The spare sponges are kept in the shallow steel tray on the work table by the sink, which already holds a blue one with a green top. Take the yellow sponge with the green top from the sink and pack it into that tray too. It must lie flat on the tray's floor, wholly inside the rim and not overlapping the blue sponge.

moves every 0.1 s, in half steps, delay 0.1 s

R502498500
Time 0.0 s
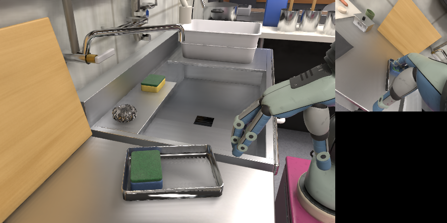C529 R535552314499600499405500532080t513490603i518589604m503590605r489590602l476588586e627484387

R499502516
R493510540500500502500
R489516565498500504500
R486518581496498506500
R485520593493498508500
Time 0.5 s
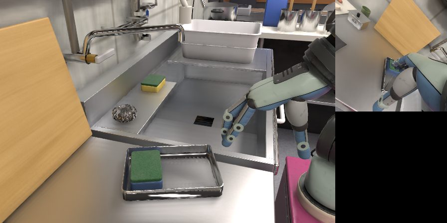C529 R533555325498600498405498531080t513490603i518589604m503590605r489590602l476588586e631484390

R484524599493498508500
R484524599493498510500
R482524599491498509500e542514531
R482524601491498509500e536514531
R483524597493498510500e532512525
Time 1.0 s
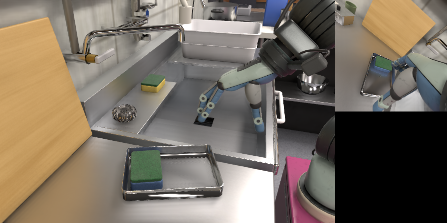C529 R528561352490599490405493529080t513490603i518589604m503590605r489590602l476588586e644487399

R484524599493498512500e529512518
R484524599491498511500e525510518
R484524599491498511500e517508517
R482524599491500511500e507506519
R482522599491500511500
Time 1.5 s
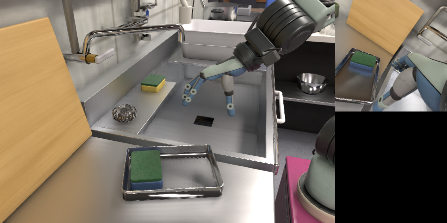C529 R522568379481596482405486528080t513490603i518589604m503590605r489590602l476588586e651490405

R482524599493498512500
R483524597493498512500
R482522599491498511500
R484520599491498511500
R484522601491498511500
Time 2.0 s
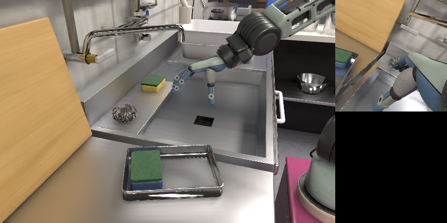C529 R516576409470591472406478528080t513490603i518589604m503590605r489590602l476588586e649495423

R482522601493498512500
R480520599493498510500
R480518599493498510500
R482516599493498510500e513592619
R482514599493500510500e517606618
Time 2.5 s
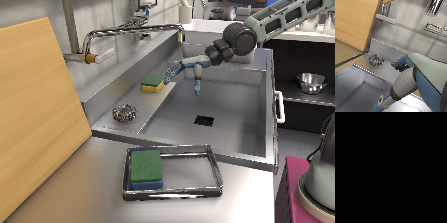C529 R510581437463586465408471527080t513490603i518589604m503590605r489590602l476588586e649514455

R480514599493500510500e516616610
R481510593493498508500e511616595
R484506583494498506500e506608577
R485502571496500506500e502592558
R487500559498500506500
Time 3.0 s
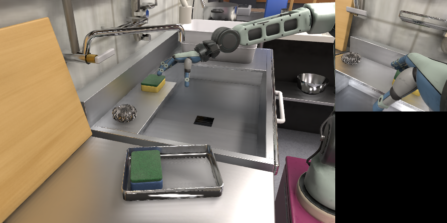C529 R504585461458581459410467528080t513490603i518589604m503590605r489590602l476588586e651545480

R490500547
R493498538
R494498524
hold
hold
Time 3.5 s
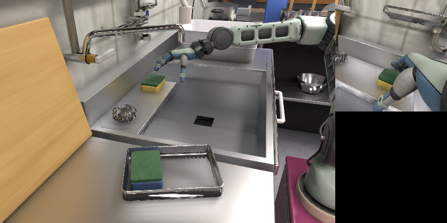C529 R502585471457580458410466528080t513490603i518589604m503590605r489590602l476588586e650554485

R502496498
hold
R496498500
R477498510498500494500
R460500521497502486500
R450510526498504480500
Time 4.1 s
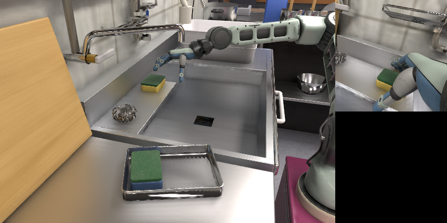C529 R499585472459581457409469529080t513490603i518589604m503590605r489590602l476588586e644552486

R452518526498504480500
R460528521498502480500
R475534512497502484500
R486532505497502488500
R494524502499502492500e482502505
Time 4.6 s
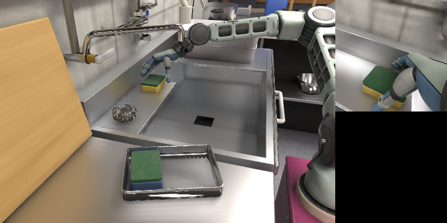C529 R489593478473585456406487532080t513490603i518589604m503590605r489590602l476588586e630550487

R498512498e492502501
Re498500500
hold
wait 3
R502496498
R502494496
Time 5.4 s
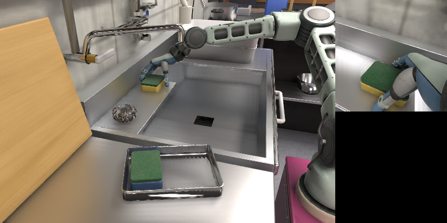C529 R488596478475586455406489532080t513490603i518589604m503590605r489590602l476588586e629550488

hold
R502496498
hold
Rt500501500i500499500m500499500r500499500
Rt500509501i500491501m500491500r500491500l500493504
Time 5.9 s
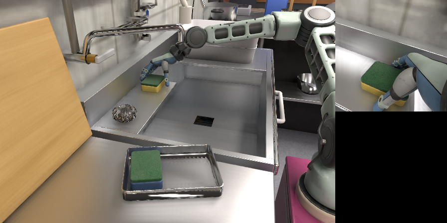C529 R489595478475586455406489532080t513490603i518589604m503589605r489590602l476588586e629550488

Rt500511501i500486501m500488500r500488500l500491504
Rt500515501i500486501m500488500r500488500l501491504
Rt500512500i500490500m500488500r500488500l501491503
Rt500504500i500499500m500499500r500494500l500495502
Rt500509500i500496500m500498500r500494500l500494501
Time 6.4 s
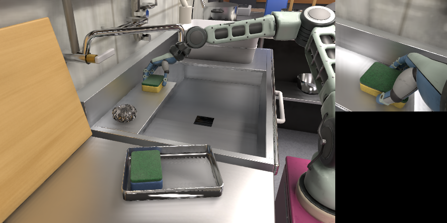C529 R488595478475586455406489532057t513504604i518574605m503574605r489573602l477575591e629550488

Rt500514500i500493500m500497500r500495500l500495500
hold
R508486495t500512499i500493499l500498500
R519468487t500512499i500493500m500496500r500496500l500497500
R538462475i500493499m500496499r500495500l500496500
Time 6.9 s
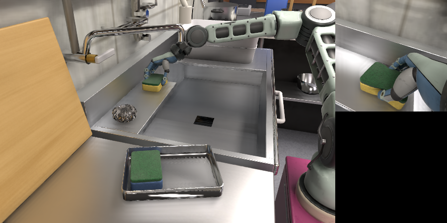C529 R490594478475586455406489532047t514511605i518570605m503572605r489570602l477570591e630549487

R557466462i500494500m500495499r500494500l500495500
R574474452500500498500t499507499r500494500e573476469
R587478440t499505499i500497500m500498500l500497500e583478464
R587482434500498500500t499504499
R584484428500494500500t499504500i500498500
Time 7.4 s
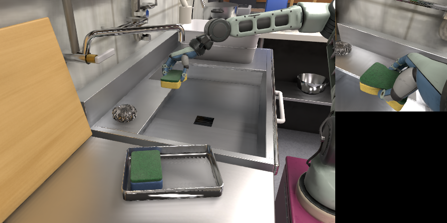C529 R511586464475586456406489532045t514510604i518567605m503569605r489565603l476566591e651540477

R571486415500490500500t499504500l501498500
R552486404498486500500t499504500
R532486396498486500500i500498500e519494485
R514486391500486500500t499505500e497484490
R498488390500484500500t499505500i500499500e475470492
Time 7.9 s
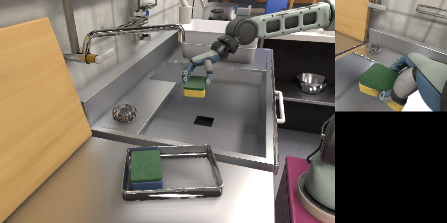C529 R523583441479586454403489523048t514507605i518568606m503569605r489565603l477565591e662538471

R486488393498484500500e456462493
R480488396498486500500t499505500e446458492
R477490406500488500500e445458490
R476492418500490500500t499506500e445460488
R479492428500492500500t499508500i500497500e451462484
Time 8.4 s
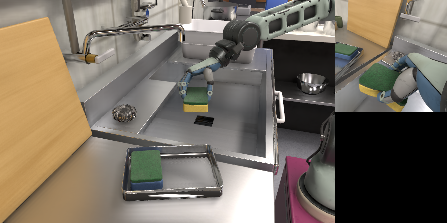C529 R519580413486586451401489510049t513506605i518569606m503569605r489565603l477565591e651527468

R484494443500494500500t499510499i500496499
R487494455500496500500t500511499m500498500
R492496471t499509500i500496500
Rt499507500i500497500m500499500
Rt499505500i500498500
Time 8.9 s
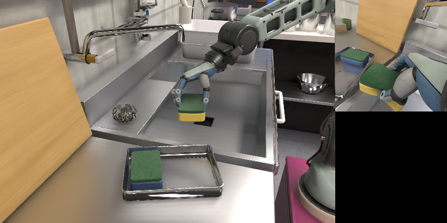C529 R515579401488586451401490506046t514509605i518567605m503568605r489565603l477565591e641518463

hold
R500498498t499505500
Rt499505500i500498500
Rt499505500
R500498498t499505500
Ri500498500
hold
R500498498t499508500i500497500
Rt499510499i500496500
R501498492500498500500t500511499i500495500m500499500
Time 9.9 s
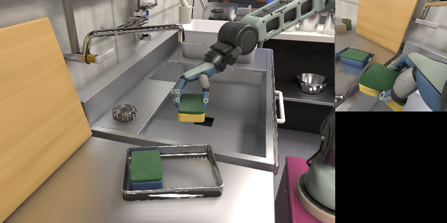C529 R515579401488586451401490506048t513507605i518568605m503568605r489565603l477565591e640518463

R499500466
R495500437500496500500t499507500i500497500
R492498415500492500500t499505500i500498500
R494500401500492502500t499504500
R494502393500492502500i500499500
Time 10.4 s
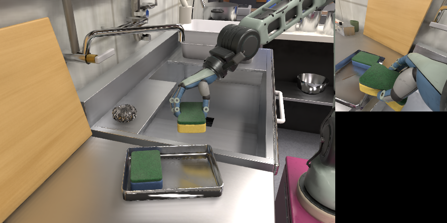C529 R514579387490586450401490502047t514508605i518567606m503568605r489565603l477565591e634511457

R492508393500490500500t499505500
R493524409500492500500t499505500m501500500
R496538427500496500500
R498546452t499505500
R500550476m500499500
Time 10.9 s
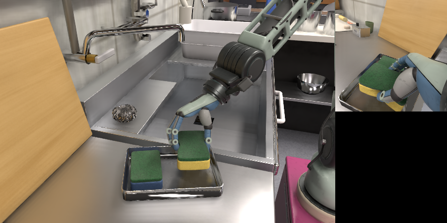C529 R512588362493586450401490495049t514507605i518568606m504569605r489565603l477565591e616494432

R501544492t499509500i500496500
R502532498t500512499i500495499m500498499
R502514500t500513499
Rt499511499m500498500
Rt499507499i500497500m500499500
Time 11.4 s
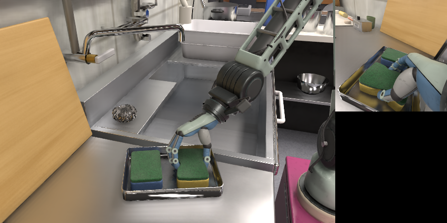C529 R512595361493586449401490496044t514510605i517567605m504568605r489565603l477565591e611491426

Rt499505499i500498500
R500500498t499504500i500499500m499500500l500499500
Rt499500501i500503501m500504501r500503500l500505501
R502498498t499492501i500511501m500511501r500513500l500513499
Rt499489500i500514500m500514500r501516500l500515497
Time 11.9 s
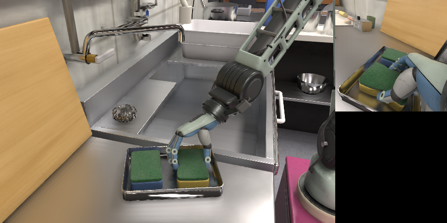C529 R512595361493586450401490496056t513504605i518572606m503573606r489570603l477571592e611491426

Rt499490499i500512499m500511499r501515499
Rr500508499
R500496498t500497500i500502500
R500486498
R502472498t500501500
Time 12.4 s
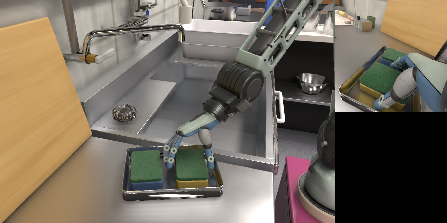C529 R512594361493586450401490495077t512494605i518584606m503584605r489584602l477581589e612492426

R502456500
R504442500
R512430499
R520424498e552530556
R526432500e548532554
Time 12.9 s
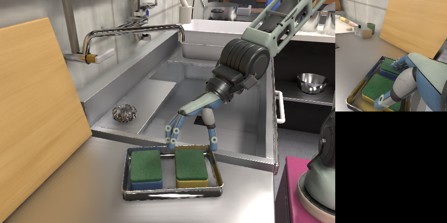C529 R515578361493586450401490496075t512496604i518584606m503584605r489584602l477581589e623497437

R526444500e541526539
R522458498500498500500e530520526
R518468499
R510482499
hold
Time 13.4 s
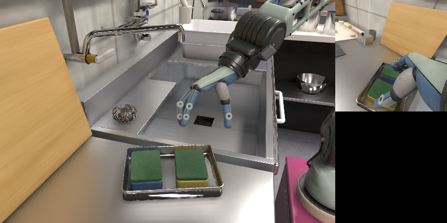C529 R520568361493586450401489495075t512495604i518584606m503584605r489584602l477581589e631501444

hold
hold
hold
hold
hold
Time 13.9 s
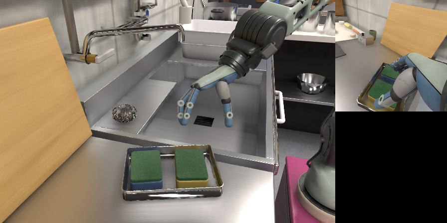C529 R520568361493586450401490495075t512495604i518584606m503584605r489584602l477581589e631501444

hold
hold
hold
hold
hold
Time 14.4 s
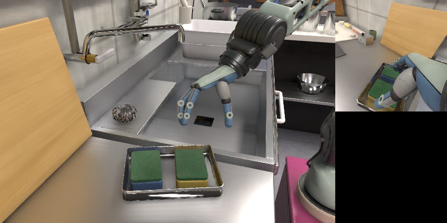C529 R520568361493586450401490495075t512495604i518584606m503584605r489584602l477581589e631501444

done
